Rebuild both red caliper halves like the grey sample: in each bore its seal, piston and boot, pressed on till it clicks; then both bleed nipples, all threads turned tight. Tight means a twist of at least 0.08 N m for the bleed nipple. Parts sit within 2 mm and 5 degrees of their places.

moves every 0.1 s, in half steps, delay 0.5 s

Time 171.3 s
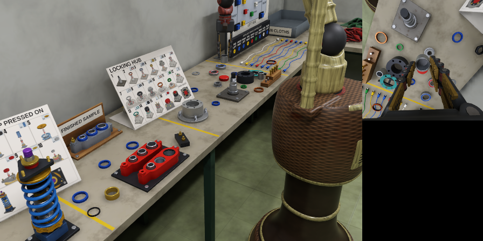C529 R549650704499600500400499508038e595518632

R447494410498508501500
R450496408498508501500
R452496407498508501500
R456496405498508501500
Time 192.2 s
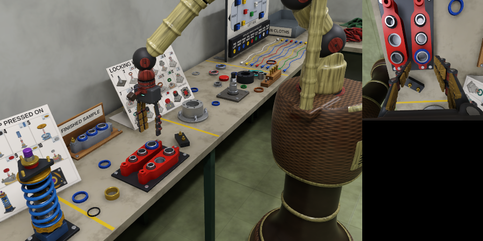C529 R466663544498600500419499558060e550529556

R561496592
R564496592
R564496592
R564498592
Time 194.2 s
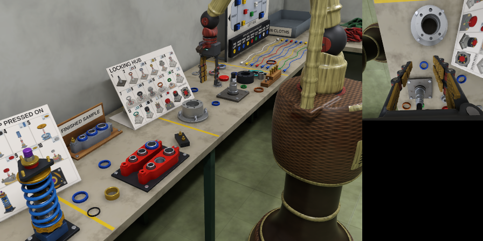C529 R530659643498600499419499558054e586510604

R502546499
R503522498
R502504499
hold
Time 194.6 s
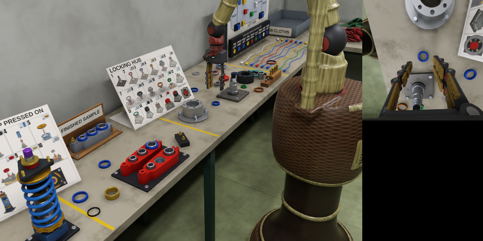C529 R536677652499600498419500558054e581520615

hold
hold
hold
hold
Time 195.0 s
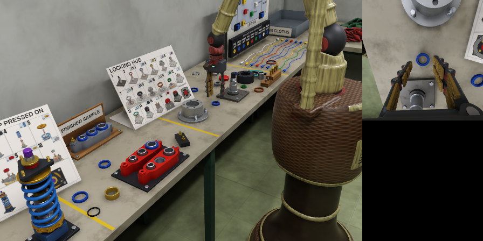C529 R536683652499600499419500558054e578524617

R502498499
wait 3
R501524502
R501550502
R503546501
R503520501
R503502501
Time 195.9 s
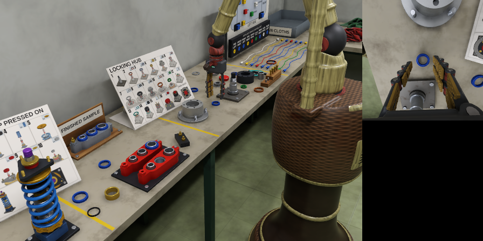C529 R535684652499600499419499558054e578524617

hold
hold
R502498499500500500480
hold
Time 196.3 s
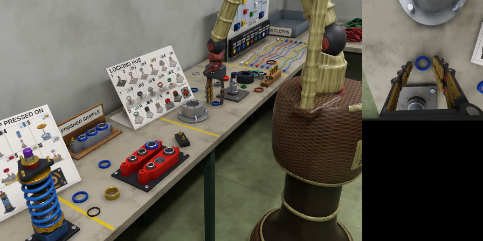C529 R535692652499600499419500558054e574530620

hold
hold
R503496501
hold
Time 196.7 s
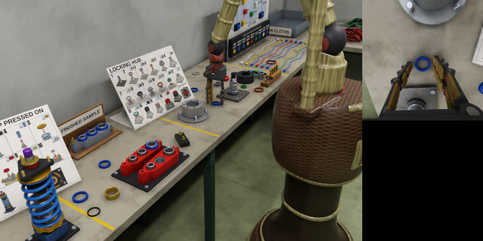C529 R535692652499600499419499558054e574531620

hold
hold
R502494499500500500493
R502484499
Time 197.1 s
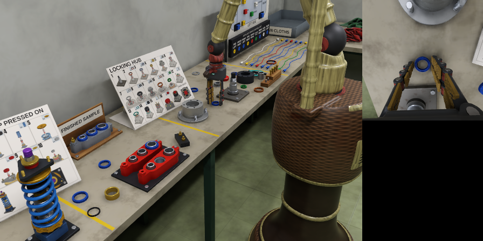C529 R535693652499600499419500558041e574531620

R502472499
R503454501
R503444501
R504460500
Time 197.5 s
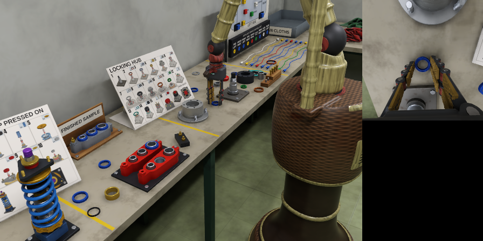C529 R535693652499600499419500558040e574531620

hold
R502498499
hold
hold
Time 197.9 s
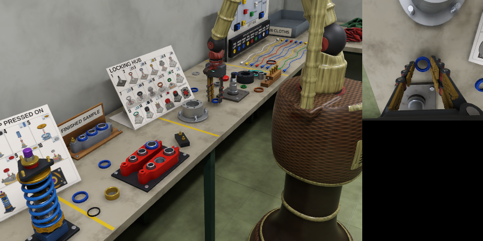C529 R535686652499600500419499558040e577525617

hold
R503496501
hold
R502482496
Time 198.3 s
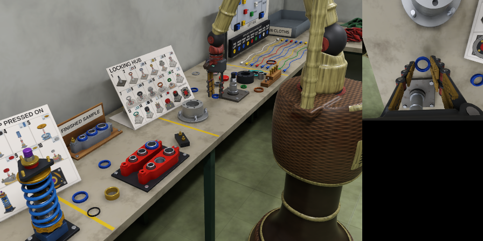C529 R535683652499600499419500558040e578524617

R503456489
R505438466
R508440434
R511458411
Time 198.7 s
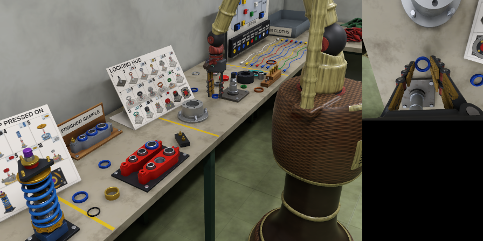C529 R535683652499600499419500558040e578524617

R509480400
R506494395
R503498395
R497498396
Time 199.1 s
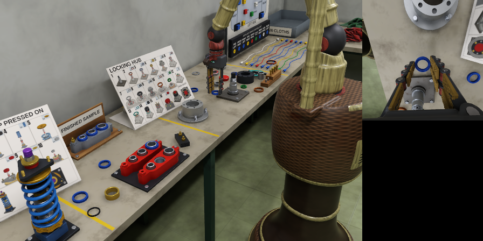C529 R536674647499600500419499558040e583515609

R485498396
R473498399
R462498401
R452498407
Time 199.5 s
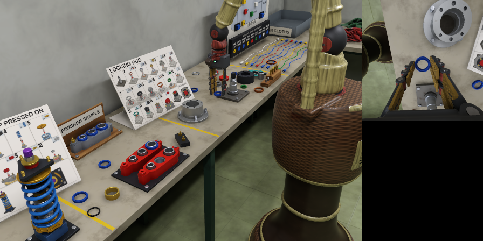C529 R536670625499600500419499558040e584510596

R442498414
R433498419
R427498420
R425498424
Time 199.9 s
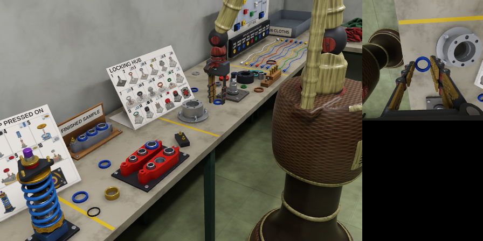C529 R532670603499600500418499558040e581509585

R424498427
R423498428
R423498428
R422496426
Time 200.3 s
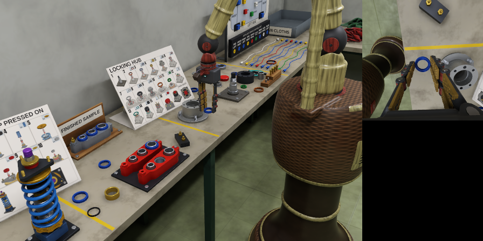C529 R518670584499600500419500558040e573512575

R424498427
R424498427
R424498427
R423496428
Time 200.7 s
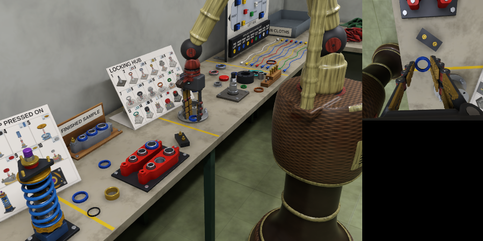C529 R501670568499600499419500558040e565517567

R424496430
R425496429
R425496429
R425498429
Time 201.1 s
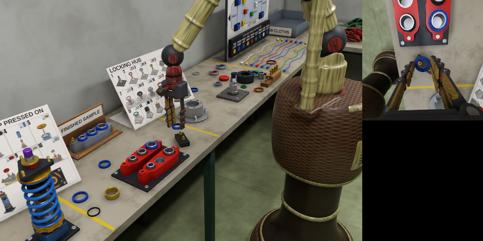C529 R484670552500600499419500558040e556525559

R424500427
R434506435
R447516448
R467520469498500504500
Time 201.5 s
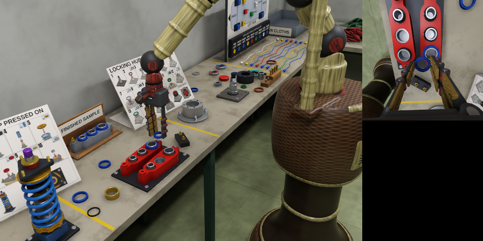C529 R467670536500600499419500558040e547535551

R486516485
R498506497
hold
hold
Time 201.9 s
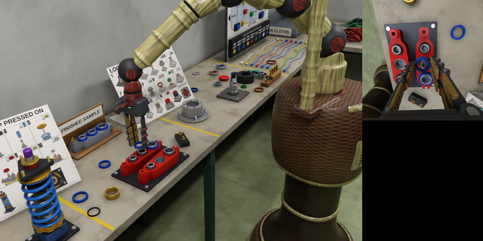C529 R451671521500600499419500558040e539548544

hold
R503508498
R504516500
R504516502
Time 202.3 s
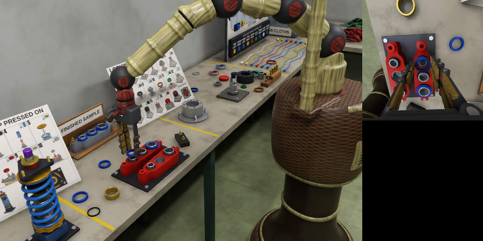C529 R447675518498600498419500558040e537551543

R501508502501500502500
R503504501
R503502498
R503502498
